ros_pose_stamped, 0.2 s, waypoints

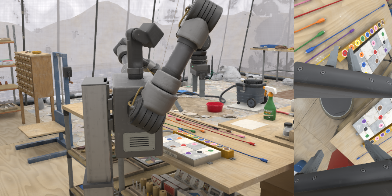R 315 28 372, 0 0 -100, 0 100 0, 110. L 349 581 154, 44 -43 -79, -31 -90 32, 24. Base. Camera -41 -1379 659, 10 97 -21, 99 -10 -2
right_pose: {position: {x: 0.3153, y: 0.0279, z: 0.3723}, orientation: {x: -0.001, y: -1.000, z: 0.000, w: 0.000}}
right_gripper: {position: 0.1100}
left_pose: {position: {x: 0.3488, y: 0.5810, z: 0.1542}, orientation: {x: 0.939, y: -0.108, z: 0.257, w: 0.200}}
left_gripper: {position: 0.0244}
base: {forward: 0.0000, left: 0.0000, turn_left: 0.000}

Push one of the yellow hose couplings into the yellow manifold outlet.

right_pose: {position: {x: 0.3155, y: 0.0278, z: 0.3722}, orientation: {x: -0.001, y: -1.000, z: 0.000, w: 0.000}}
left_pose: {position: {x: 0.3445, y: 0.5805, z: 0.1305}, orientation: {x: 0.911, y: -0.222, z: 0.299, w: 0.178}}
